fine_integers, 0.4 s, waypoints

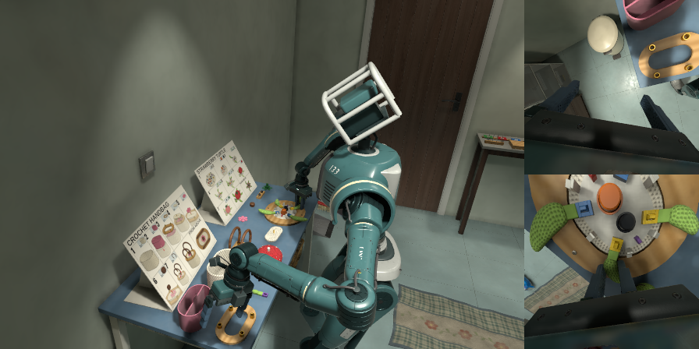R 209 -478 25, 1 0 -100, 75 -66 1, 23. L 426 417 189, 28 13 -95, -70 -65 -30, 110. Base. Camera 256 1146 1003, 8 -89 -45, -100 -10 2
20880,-47844,2467,28523,12994,71,2298,42564,41695,18870,-26382,11775,-3012,11000,0,0,0

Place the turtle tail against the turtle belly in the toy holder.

20885,-47840,2566,28467,13119,73,3798,42564,41697,18870,-26382,11774,-3011,11000,0,2,0
